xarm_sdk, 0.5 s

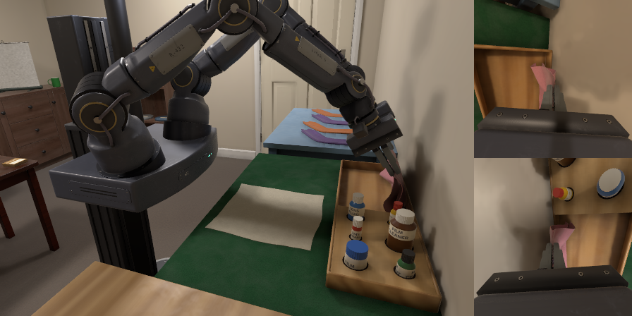R 678 35 118, 56 -1 -83, -83 1 -56, 2. L 683 211 117, 56 -1 -83, 83 -2 56, 2. Base. Camera 559 -694 418, -33 87 -37, 94 34 -4
right.set_servo_cartesian([678.3, 35.1, 118.3, -146.1, -0.2, -90.9])
right.set_gripper_position(17)
left.set_servo_cartesian([682.7, 210.8, 117.2, 146.2, -0.2, 88.8])
left.set_gripper_position(17)
base.move(0.0, 0.0, 0.0)

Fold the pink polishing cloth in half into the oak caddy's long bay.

right.set_servo_cartesian([628.2, 36.2, 67.7, -155.2, -0.1, -90.9])
right.set_gripper_position(23)
left.set_servo_cartesian([632.4, 211.2, 66.8, 155.3, 0.0, 89.3])
left.set_gripper_position(24)
base.move(-0.1, -0.1, 0.0)
